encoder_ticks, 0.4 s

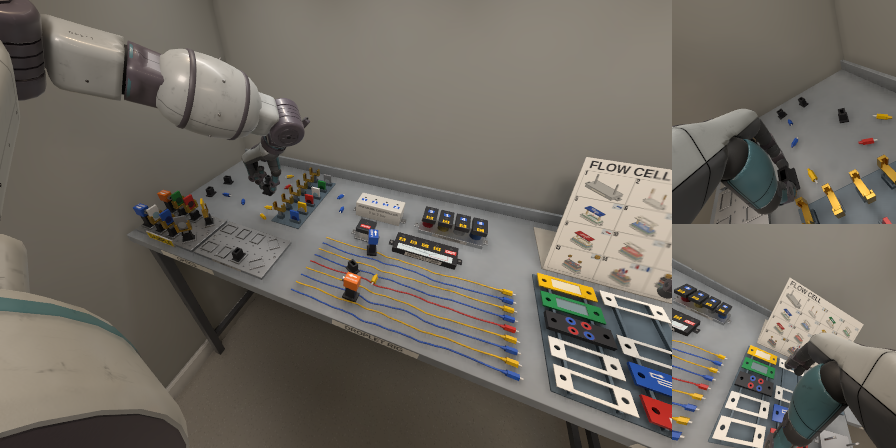R joints 77 54 -36 131 -128 100 -127, 628 -230 222, 0 0 -100, 100 0 0, 119, tips 21 -14 152, 30 130 154, 6 130 155. L joints -21 117 24 99 74 -85 135, 646 643 120, 6 2 -100, 24 -97 -1, 9, tips 22 -38 153, 23 -77 155, 9 -56 79. Torso joints 454. Base. Head 36 40. Camera 197 50 561, 62 45 -64, 59 -81 0
2918,2663,1639,3536,592,3182,607,119,21,-14,152,30,130,154,6,130,155,1813,3379,2322,3171,2893,1080,3584,9,22,-38,153,23,-77,155,9,-56,79,454,0,0,2048,2457,2504

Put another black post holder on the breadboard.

2920,2662,1638,3536,590,3183,606,119,21,-14,152,30,130,154,6,130,155,2001,3205,2219,3409,2682,1091,3440,0,22,-46,151,25,-70,153,9,-56,79,454,0,0,2048,2457,2504
